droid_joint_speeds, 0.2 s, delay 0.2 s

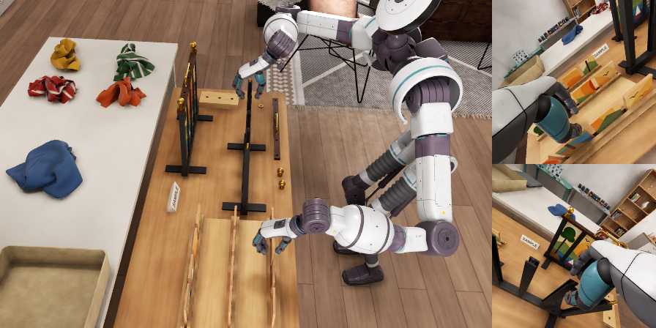R joints 105 46 -71 128 53 -101 82, 642 -110 355, -2 0 -100, 99 -16 -2, 39, tips 21 28 153, 30 87 154, 6 88 155. L joints 26 49 14 108 61 -74 -12, 632 515 157, 2 -1 -100, -95 30 -2, 23, tips 21 -36 153, 30 -80 155, 6 -80 154. Torso joints 440. Base. Camera 884 1494 1453, -11 -73 -67, -99 11 4

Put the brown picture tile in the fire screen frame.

[-0.04, 0.60, 0.31, 0.14, 0.31, 0.59, -0.84, 0.66, 0.000, 0.000, 0.000, 0.000, 0.000, 0.000, 0.000, 0.000, 0.000, -0.04, -0.01, 0.06, -0.06, -0.07, 0.02, 0.11, 0.80, 0.000, 0.000, 0.000, 0.000, 0.000, 0.000, 0.000, 0.000, 0.000, 0.000, 0.000, 0.000, 0.00]
